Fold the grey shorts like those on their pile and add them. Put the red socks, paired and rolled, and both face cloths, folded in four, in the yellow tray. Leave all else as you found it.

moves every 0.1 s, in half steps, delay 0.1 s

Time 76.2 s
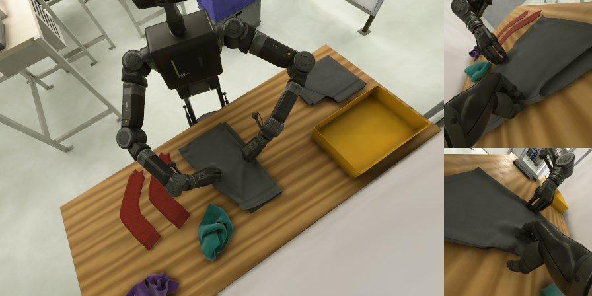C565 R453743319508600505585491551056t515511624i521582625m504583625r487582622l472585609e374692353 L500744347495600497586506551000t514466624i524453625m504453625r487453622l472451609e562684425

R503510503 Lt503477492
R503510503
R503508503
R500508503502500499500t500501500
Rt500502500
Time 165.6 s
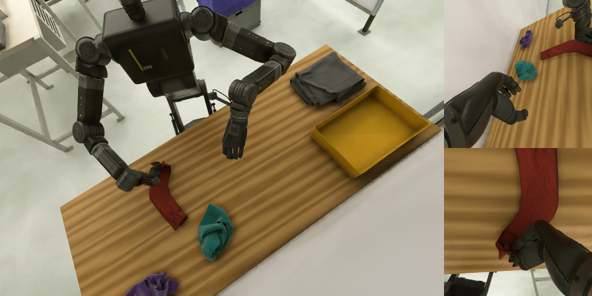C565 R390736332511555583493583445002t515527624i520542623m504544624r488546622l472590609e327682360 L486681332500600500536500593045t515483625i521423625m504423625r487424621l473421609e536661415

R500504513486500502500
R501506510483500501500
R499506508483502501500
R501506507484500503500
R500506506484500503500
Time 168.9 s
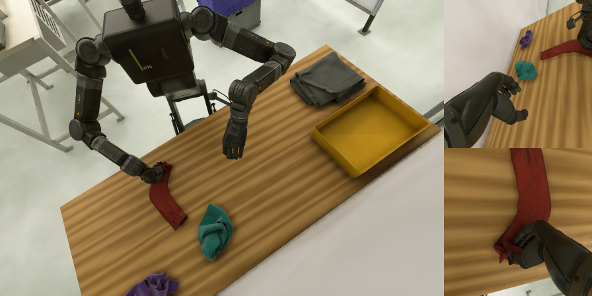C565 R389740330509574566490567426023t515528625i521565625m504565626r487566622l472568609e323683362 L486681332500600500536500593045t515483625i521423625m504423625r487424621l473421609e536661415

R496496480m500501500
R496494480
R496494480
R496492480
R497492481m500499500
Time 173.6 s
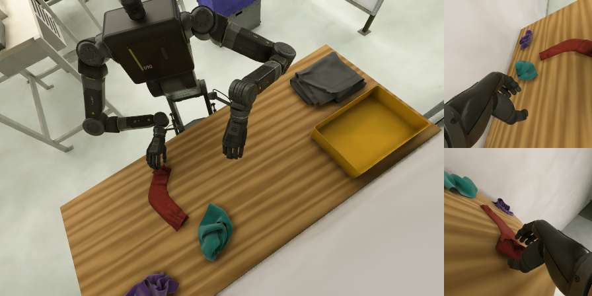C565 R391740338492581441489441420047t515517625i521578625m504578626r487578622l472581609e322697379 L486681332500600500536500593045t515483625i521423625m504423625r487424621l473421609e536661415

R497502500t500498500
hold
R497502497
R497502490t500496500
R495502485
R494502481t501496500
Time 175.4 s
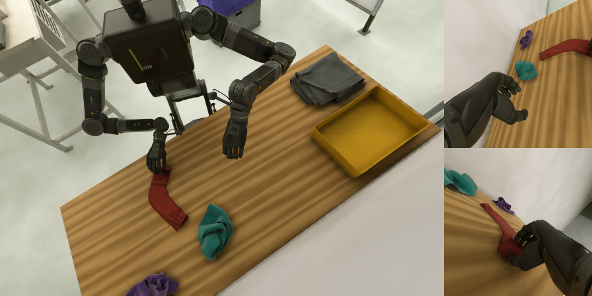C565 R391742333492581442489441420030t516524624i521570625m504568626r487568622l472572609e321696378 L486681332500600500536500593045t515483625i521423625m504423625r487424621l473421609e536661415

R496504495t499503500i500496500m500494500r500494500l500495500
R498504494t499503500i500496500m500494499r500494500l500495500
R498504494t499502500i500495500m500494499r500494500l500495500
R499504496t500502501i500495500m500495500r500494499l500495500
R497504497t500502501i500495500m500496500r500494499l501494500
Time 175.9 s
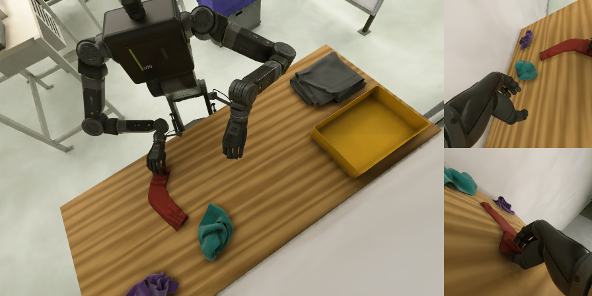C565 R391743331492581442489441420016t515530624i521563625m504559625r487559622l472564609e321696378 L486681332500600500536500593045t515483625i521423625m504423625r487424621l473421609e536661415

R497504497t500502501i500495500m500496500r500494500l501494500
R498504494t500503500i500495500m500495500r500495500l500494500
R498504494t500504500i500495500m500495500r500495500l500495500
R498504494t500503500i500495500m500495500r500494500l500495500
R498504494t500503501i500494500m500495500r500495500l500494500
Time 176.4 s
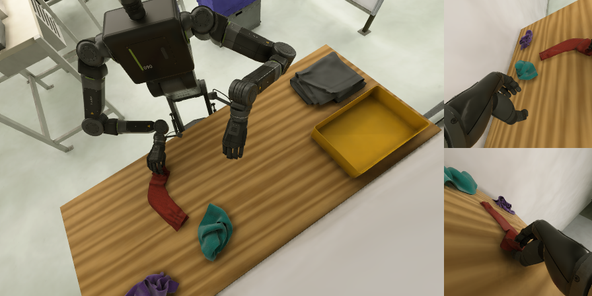C565 R390743330492581442489441420003t515537624i522557626m504552626r487550622l472555609e321696378 L486681332500600500536500593045t515483625i521423625m504423625r487424621l473421609e536661415

Rt500503501i499493500m500494500l500494500
Ri499492499l500495500
Rt500499500i499491498
Rt500509497m500495497
Rt501515495i499490496m501493496
Rt501519493i499488495m501493496
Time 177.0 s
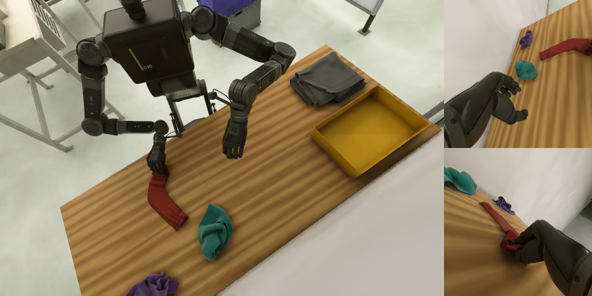C565 R390743330492581441489441420000t515538625i521553627m503550626r487548622l472549609e321696378 L486681332500600500536500593045t515483625i521423625m504423625r487424621l473421609e536661415

Rt501519494
Ri499488496
hold
hold
hold
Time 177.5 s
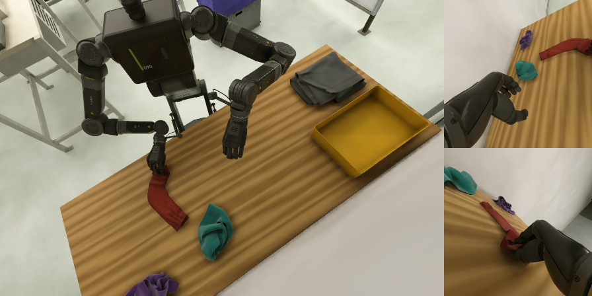C565 R390743330492581441489441420000t516539625i521553626m504550627r487548622l472549609e321696378 L486681332500600500536500593045t515483625i521423625m504423625r487424621l473421609e536661415

hold
R496496498514500498500
R496490495526500496500e484480485
R494488492530500495500
R495486491530500495500
R496484493529500497500
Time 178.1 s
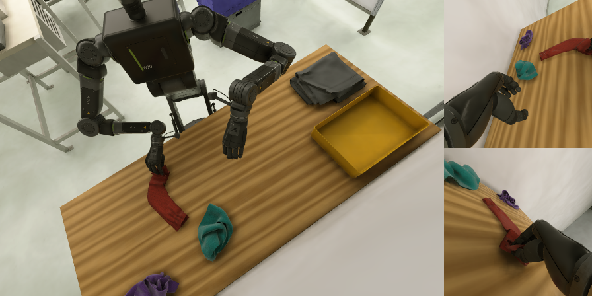C565 R390742329494591460487459410000t516539625i521553626m504550626r487547622l472549609e318692375 L486681332500600500536500593045t515483625i521423625m504423625r487424621l473421609e536661415

R496484493529500497500
R495486494530500495500
R496488493530500495500
R496490493529500497500e492476481
R495490491530500495500
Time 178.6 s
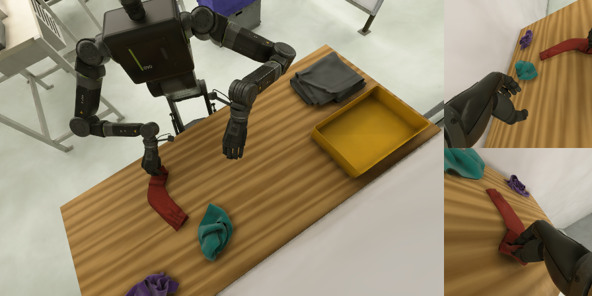C565 R389739328498599486486486402000t516539625i521552626m504549626r487547622l472549609e315687371 L486681332500600500536500593045t515483625i521423625m504423625r487424621l473421609e536661415

R497492490530500495500
R497494490530500495500
R497494490529500497500
R497494490529500497500
R498494488530500495500
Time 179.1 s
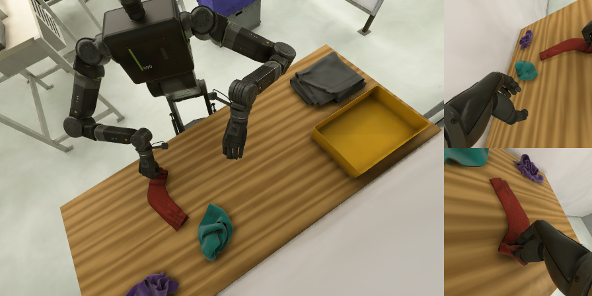C565 R389738326501599511486511402000t516538625i521552626m504549626r487547622l472549609e315682367 L486681332500600500536500593045t515483625i521423625m504423625r487424621l473421609e536661415

R498496488530500495500
R498498488530500495500
R498498488529500497500
R498498488529500497500
R497500490530500495500
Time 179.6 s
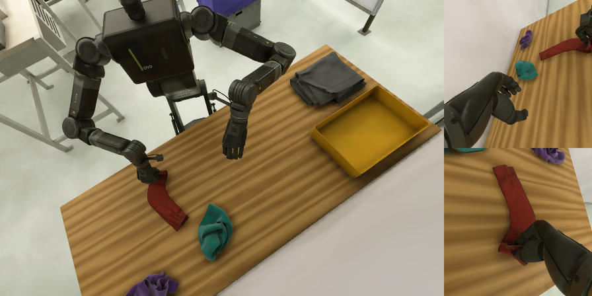C565 R388738324505591541487541410000t515538625i521552626m504549626r487547622l472549609e318680363 L486681331500600500536500593045t515483625i521423625m504423625r487424621l473421609e536661415

R497500490530500495500e517488480
R497500490529500497500
R498502488529500497500
R497504490529500497500
R498504491530500495500
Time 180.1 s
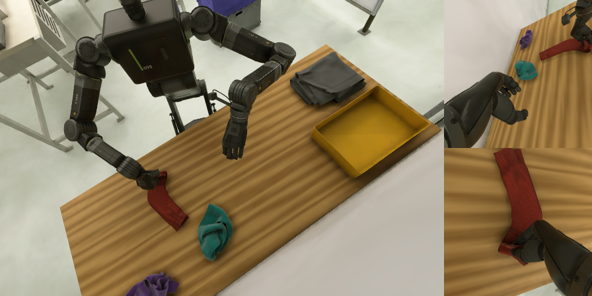C565 R388738322508577563489563423000t515538625i521552626m504549626r487547622l472549609e324678358 L486681331500600500536500593045t515483625i521423625m504423625r487424621l473421609e536661415

R498504491527500495500
R498506491527500495500
R498506491526500496500
R496504495517500499500
R497500500
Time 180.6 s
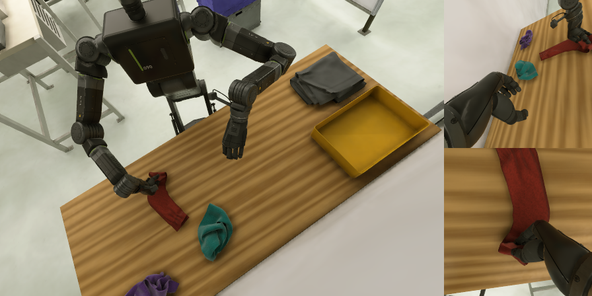C565 R388739320511558581492581442000t515538625i521552626m504549626r487547622l472549609e334678354 L486681331500600500536500593045t515483625i521423625m504423625r487424621l473421609e536661415

hold
hold
R498498501
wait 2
Rt501517494i499490496m500495497r500501500l500501500
R499500498t500508497i499497499m500502499r500506500l499505500
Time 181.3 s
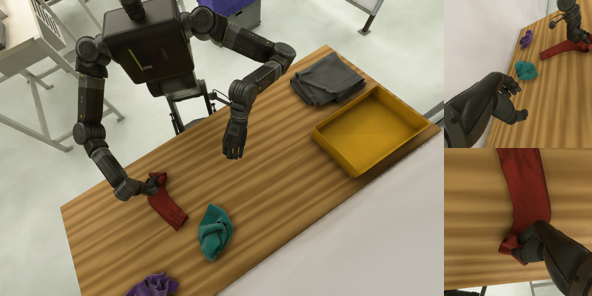C565 R388739320511558581492582443000t515538625i521552626m504549626r487547622l472549609e334678354 L486681331500600500536500593045t515483625i521423625m504423625r487424621l473421609e536661415

R497500497t500498498i500507500m500510499r500514501l499515501
R497500497t500494499i500511500m501509499r500510500l500517501
R497500497t500492499i500510498m500512500r501507499l501510500
R499500498i500507499m500507501r500505499
Rt500498501i500502500m500504501r500504500l501500499
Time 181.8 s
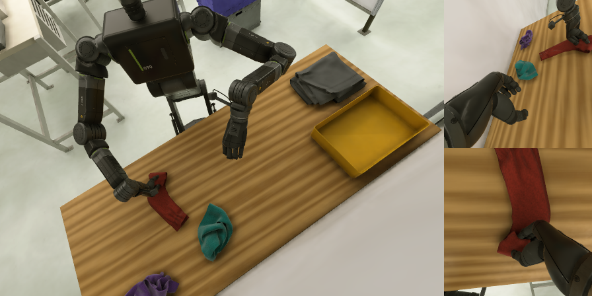C565 R388740319511558581492582443016t515531624i521562625m504562625r488560621l472565610e335678354 L486681331500600500536500593045t515483625i521423625m504423625r487424621l473421609e536661415

hold
Rt500501500
hold
hold
R498498494
R495498485
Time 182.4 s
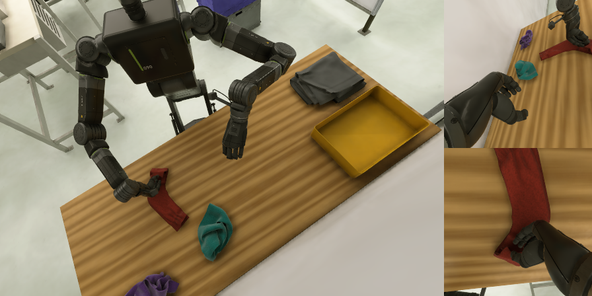C565 R388740318511558581492582443016t515532624i521563625m504562625r487563621l473565609e335677354 L486681332500600500536500593045t515483625i521423625m504423625r487424621l473421609e536661415

R496498480
R496498480
R496496480
R497494481m500501500
R497494481
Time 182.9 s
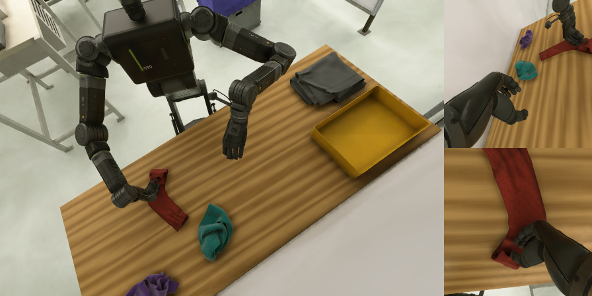C565 R387739312511557581492582443016t515532624i521562625m504562625r487563621l473565609e340675351 L486681331500600500536500593045t515483625i521423625m504423625r487424621l473421609e536661415

R494492481
R496490483497500500500
R497490484493500501500m500499500
R497486487486500502500
R495480491481500503500
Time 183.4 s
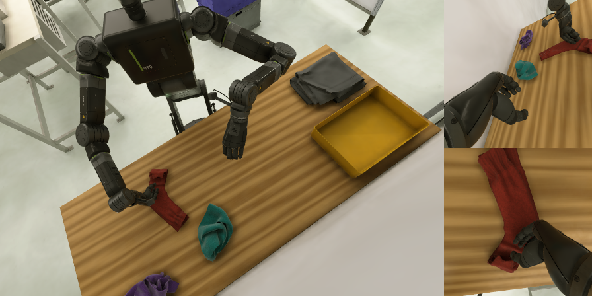C565 R386737307511562578491579439016t515532624i521562625m504562625r487563621l473565609e341673350 L486681331500600500536500593045t515483625i521423625m504423625r487424621l473421609e536661415

R496478495481500503500
R496478495481500503500
R499478496483500501500
R499476498483500501500
R497476500486500502500
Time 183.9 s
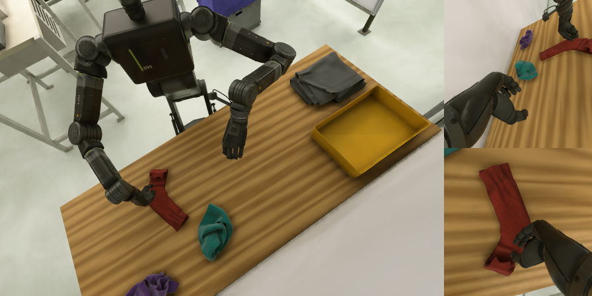C565 R386732305509575566490567426016t515532624i521562625m504562625r487563621l473565609e332672352 L486681331500600500536500593045t515483625i521423625m504423625r487424621l473421609e536661415

R498476501486500502500
R498476501486500502500
R500476503487500500500e480488501
R500482503492500499500
hold
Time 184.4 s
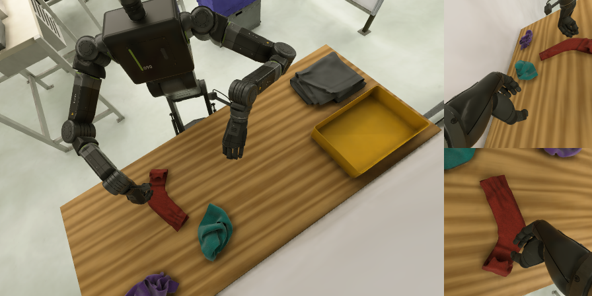C565 R386726305508582557489557419016t515532624i521562625m504562625r487563621l473565609e327670352 L486681332500600500536500593045t515483625i521423625m504423625r487424621l473421609e536661415

hold
R500498516496500501500t500498500i500502500m500502500r500502500l500502500
R500498531488500502500t500492500i500507500m500508500r500507500l500507500
R500498540486500502500t500487500i500513500m500513500r500510500l500511500
R501498538486500502500t500483500i500516500m500513500r500516500l501513500
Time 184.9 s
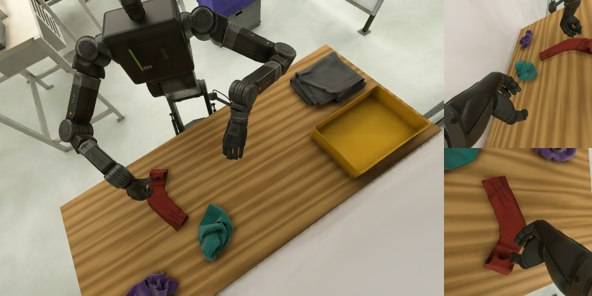C565 R386726311507587549488550414035t515522624i521572626m504572625r487571622l473574609e322672355 L486681332500600500536500593045t515483625i521423625m504423625r487424621l473421609e536661415

R503498537486500502500t500486500i500513500m500513500r500514500l500513500
R503500537486500502500
R501502538486500502500
R502502540486500502500t500499500
R502500540484500503500
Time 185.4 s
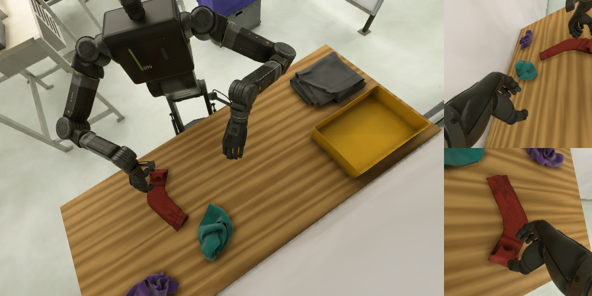C565 R387727319506592538487538408056t515511624i521582626m504582625r487583621l472584609e316674360 L486681331500600500536500593045t515483625i521423625m504423625r487424621l473421609e536661415

R503502537481500503500
R503506537479500503500
R500508537477500504500
R499508530475500505500
R501510523474498504500
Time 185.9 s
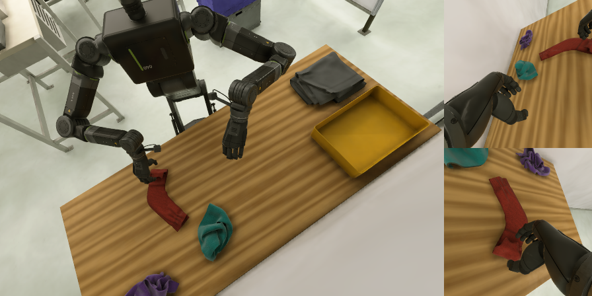C565 R388729327502598518486518403056t515511624i521582626m504582625r487583621l472584609e313677364 L486681332500600500536500593045t515483625i521423625m504423625r487424621l473421609e536661415

R503516516476500502500e498512510
R501522510479500503500
R500528506481500503500
R500530503483500501500
R500532503486500502500
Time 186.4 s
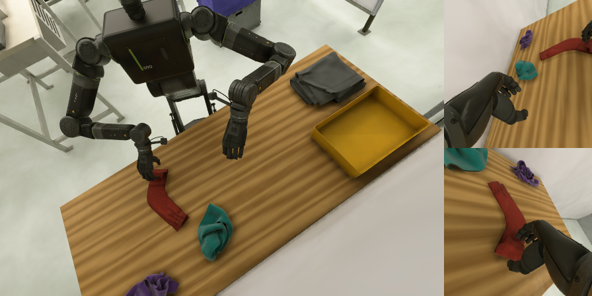C565 R388736329500600498486498401056t515511624i521582626m504582625r487583621l472584609e313682368 L486681332500600500536500593045t515483625i521423625m504423625r487424621l473421609e536661415

R498534504488500502500
R498534504488500502500
R498530504490500501500
R500518503
R498506501497500500500
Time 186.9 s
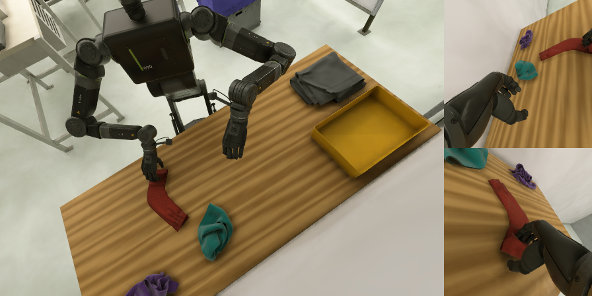C565 R388744329499599489486489402056t514511624i521582626m504582625r487583621l472584609e314686371 L486681332500600500536500593045t515483625i521423625m504423625r487424621l473421609e536661415

hold
hold
R499502498t501503501i500497500m500497500r500497500l500498500
R498502494498500501500t501506500i500495500m500495500r500495500l500496500
R498504494496500501500t501506500i500495500m500495500r500495500
R496504493t501505500i500495500m500495500r500495500l500496500
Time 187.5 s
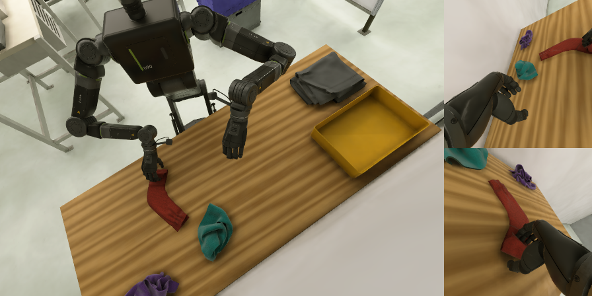C565 R388744329498599488487488402052t514512624i521579626m504579625r487579622l472581609e314686371 L486681332500600500536500593045t515483625i521423625m504423625r487424621l473421609e536661415

R498504494496500501500t501505500i500495500m500495500r500495500l500496500
R496504493i500494500m500495500r500495500l500496500
R496504493496500501500i500494500m500495500r500495500l500496500
R495504491493500501500t501506500i500494500m500495500r500495500l500496500
R496506493493500501500t500506500i500494500m500495500r500495500l500496500
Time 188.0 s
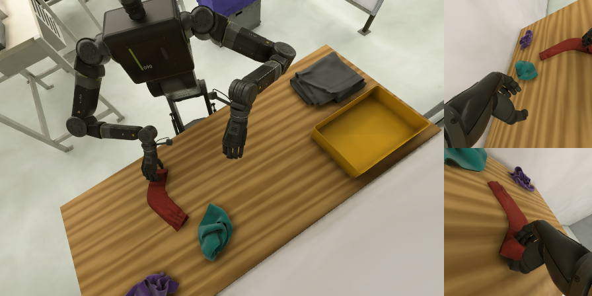C565 R388743327498599485487485402042t515514624i521570626m504571625r487572622l472575609e314686371 L486681332500600500536500593045t515483625i521423625m504423625r487424621l473421609e536661415

R496506493493502501500i500494500m500495500r500495500l500496500
R496506493491502502500t501506500i500494500m500495500r500495500l500495500e503500497
R494508492490500503500t501507500i500494500m500495500r500495500l500495500
R495508491488500502500t501507500i500494500m500495500r500495500l500495500
R495508494488500502500t501507500i500494500m500495500r500495500l500494500
